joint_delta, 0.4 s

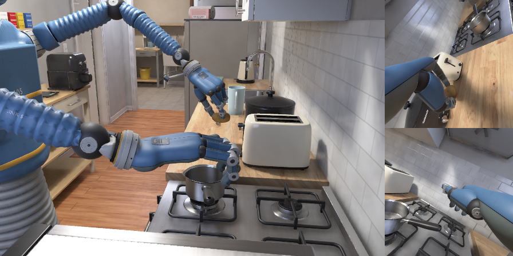R joints 101 53 53 74 -82 6 13, 946 -451 165, 51 22 -83, 82 16 54, 0, tips 107 152 127, 41 129 168, 9 135 178, -24 126 169. L joints 119 22 25 75 -27 -7 -46, 929 273 158, 35 19 -92, -68 72 -11, 27, tips 27 -40 198, 27 -113 200, 11 -71 102, -19 -69 90. Torso joints 371. Camera 997 -1197 563, -12 94 -31, 99 12 0

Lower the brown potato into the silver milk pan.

R616500343496236559836500t500500500i500500500m500500500r500500500 L526433479510605506543485t502477495i504525494m500500500r500500500 T497
